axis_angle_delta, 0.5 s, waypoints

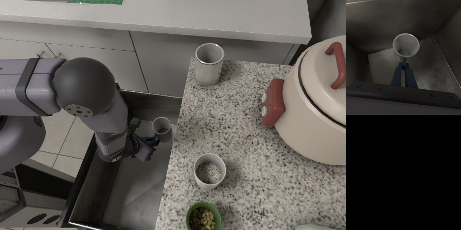R 384 -90 592, 48 17 -86, 32 -95 0, 11. Camera 329 -420 1386, 20 43 -88, 83 -55 -8

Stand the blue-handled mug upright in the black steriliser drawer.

position: -0.7 0.1 -8.6; rotation: 0.01 -0.27 0.96 0.4; gripper: 0.0
